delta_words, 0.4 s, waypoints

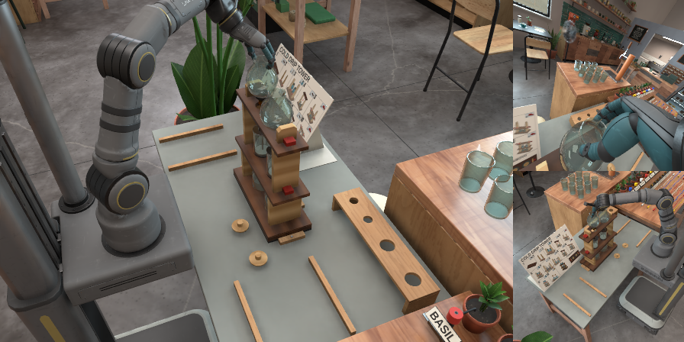R 1 540 1021, 21 94 27, 77 1 -64, 40, tips 13 12 105, 17 64 105, 3 64 105. Base. Camera 1011, -2 67 74, 100 3 0

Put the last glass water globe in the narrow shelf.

R down 30 tipaway 0 close 15t502534489i500477494m501487496 B500500500
